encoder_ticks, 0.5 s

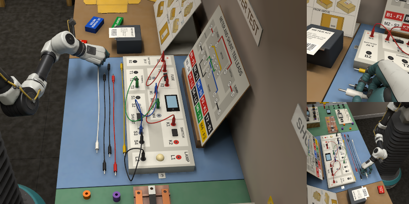R joints 4 19 92 -19 -67 97, 483 -440 42, 47 4 -88, 16 -99 4, 1, tips 18 35 106, 19 56 108, 7 45 64, -10 42 57, -22 41 51. Torso joints 462. Base. Camera -842 -873 1131, 71 10 -69, 17 -98 3
2088,2268,3098,1833,1291,3147,1,18,35,106,19,56,108,7,45,64,-10,42,57,-22,41,51,462,0,0,2048

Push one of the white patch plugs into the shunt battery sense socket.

2044,2459,3254,1998,1000,3046,0,20,50,98,22,42,99,7,45,63,-10,43,56,-21,42,51,462,0,0,2048
